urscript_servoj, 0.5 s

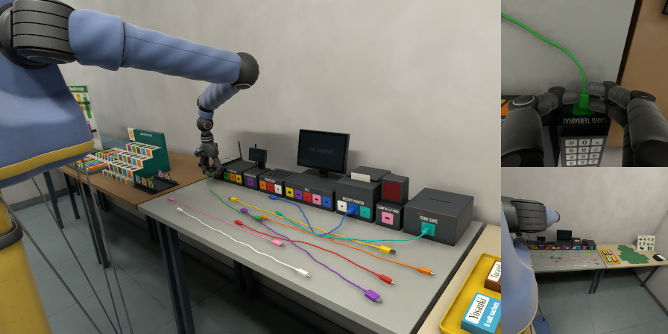R joints 76 22 -102 85 -66 -15 72, 798 -25 32, 9 6 -99, 18 98 8, 8, tips 0 -17 158, 15 10 159, -15 16 160. Torso joints 884. Base. Camera -368 -1119 570, 77 56 -31, 57 -82 -9
servoj([1.3189, 0.3818, -1.7732, 1.4781, -1.1527, -0.2571, 1.2488])
rq_move(242)
set_thumb([0.000, -0.017, 0.158])
set_index([0.015, 0.010, 0.159])
set_middle([-0.015, 0.016, 0.160])
set_torso([0.884])
set_base([0.000, 0.000, 0.0000])

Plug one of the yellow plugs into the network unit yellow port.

servoj([1.3193, 0.3816, -1.7729, 1.4781, -1.1539, -0.2566, 1.2499])
rq_move(210)
set_thumb([0.000, -0.026, 0.158])
set_index([0.015, 0.024, 0.160])
set_middle([-0.015, 0.024, 0.160])
set_base([0.000, 0.000, 0.0001])
